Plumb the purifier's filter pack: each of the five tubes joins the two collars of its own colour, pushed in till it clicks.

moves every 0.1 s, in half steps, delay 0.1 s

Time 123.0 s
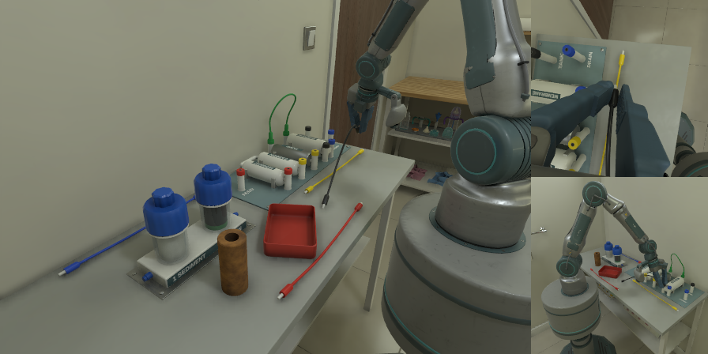C527 R584590523504592539567526431011e599463433

R475488523494514539500
R475488523494514539500
R474486526495514538500
R474484526494512539500
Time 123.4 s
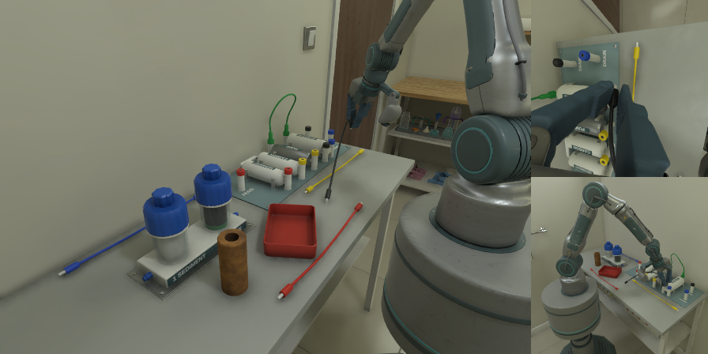C527 R579588528483592535551539423011e602465437

R475482527492512540500
R477482529492510540500
R478480531492508540500
R478478531492506540500
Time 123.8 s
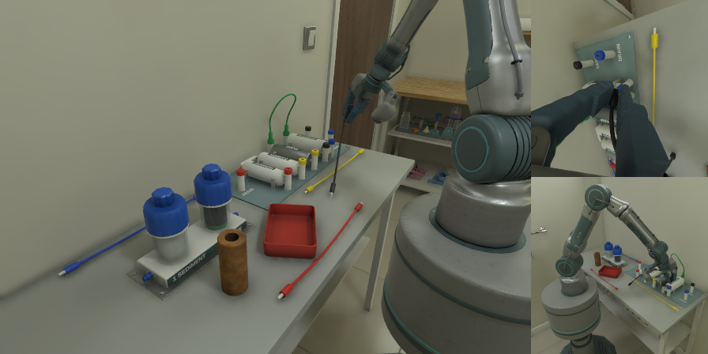C527 R574585534462587532533546418011e606468443

R477476534489506540500
R477476534488506538500
R475476537485506538500
R470478541484506536500
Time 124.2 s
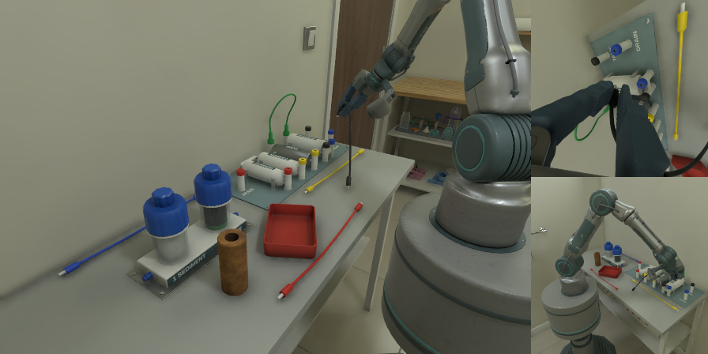C527 R570581541441576528517545413011e609473451

R464484546479508532500
R457490550474508529500
R451496555469510522500
R446502558467510516500
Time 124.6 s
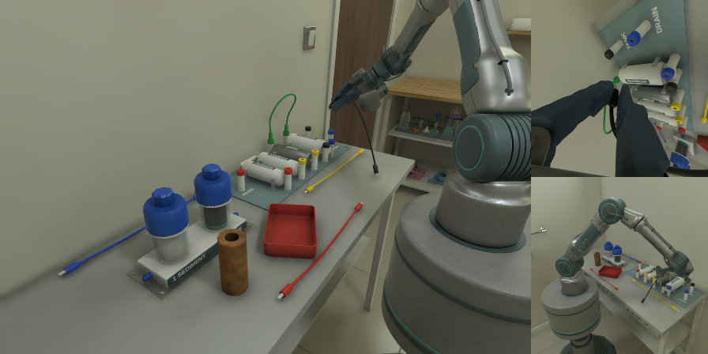C527 R562579551427566519504532405011e609484462

R443510558468512511500
R446516556471512508500
R458516545479510505500
R473510531486506505500
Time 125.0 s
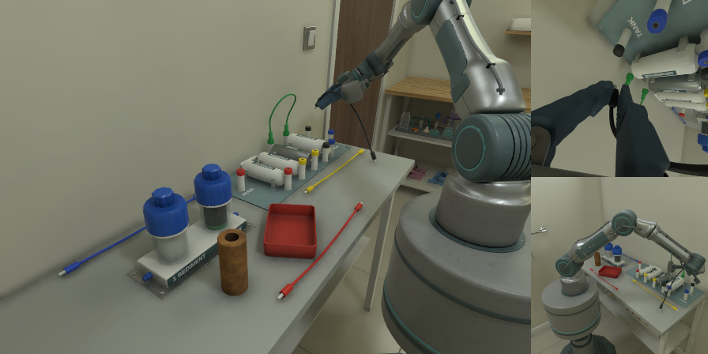C527 R551582563424564510495510401011e605498473

R486502515
R495498503498502501500
hold
hold
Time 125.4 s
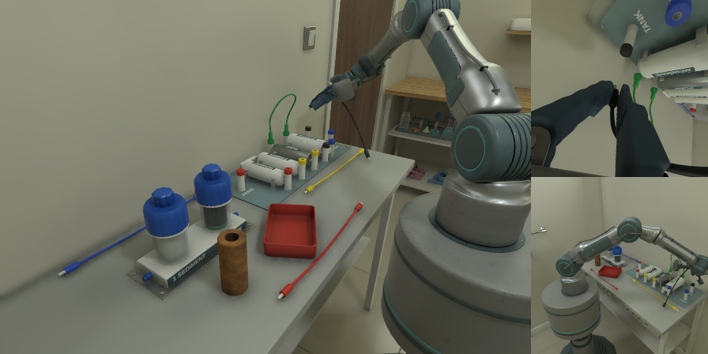C527 R549583567423563509493506400011e604501475

hold
hold
R500502497499500496500
R499506498497500490500
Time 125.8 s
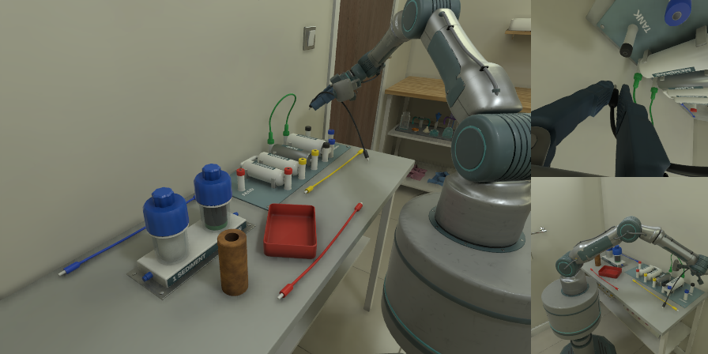C527 R549583567424564509493505400011e604501475

R496512498493502480500
R496516498489502474500
R495520496488502469500
R496522498488502467500
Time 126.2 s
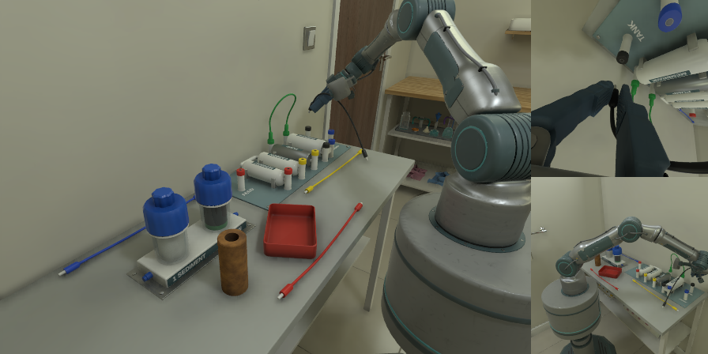C527 R548587567435576505492500400011e600503476

R496522498488504467500
R498524497488504469500
R498528497493502476500
R498532497494500482500
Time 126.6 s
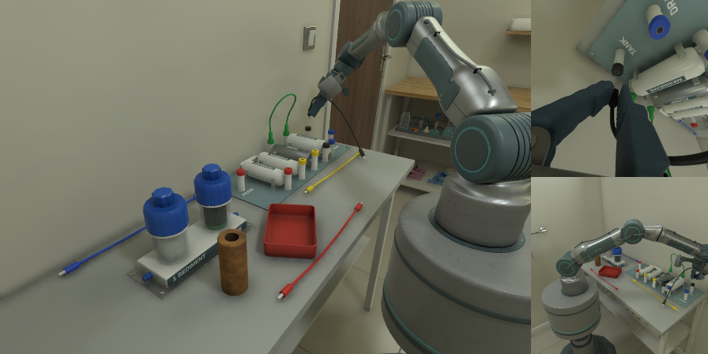C527 R548592567452588500490494401011e594507478

R496528498
R496520498
R498510497500500500500
hold
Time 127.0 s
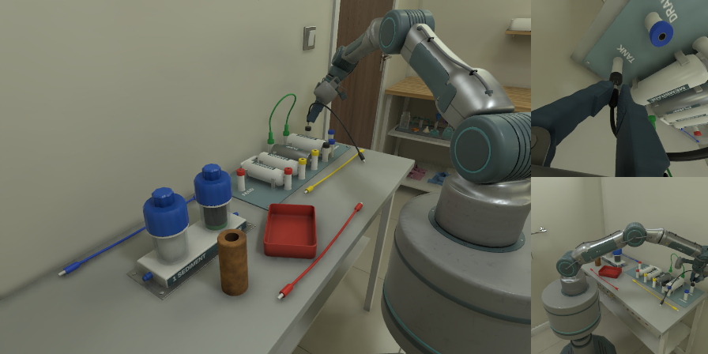C527 R547597567456590499489493401011e593511479

hold
hold
hold
R499496496
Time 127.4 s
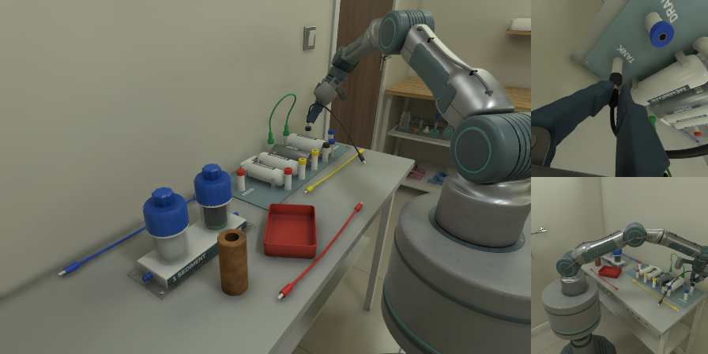C527 R547597567456590499489493401011e593511479

hold
hold
R499496496
hold
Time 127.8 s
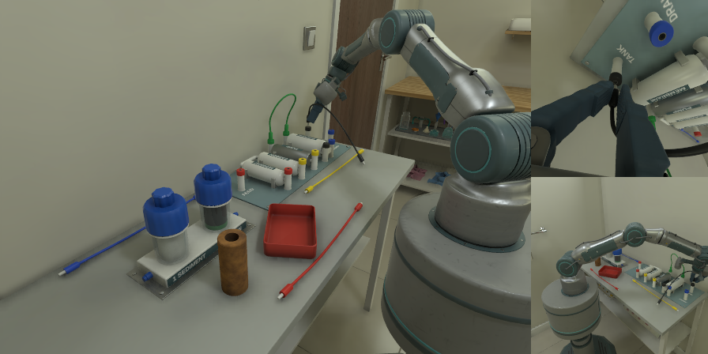C527 R547597567456590499489493401011e593511479

hold
hold
hold
hold
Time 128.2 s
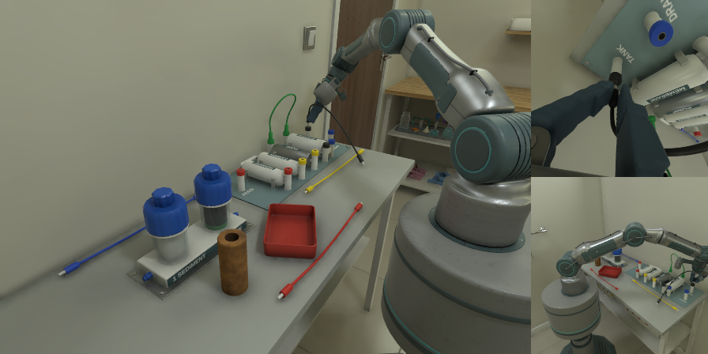C527 R547597567456590499489493401011e593511479

hold
R499502498499500498500
R499506498500500497500
R498508497500500497500
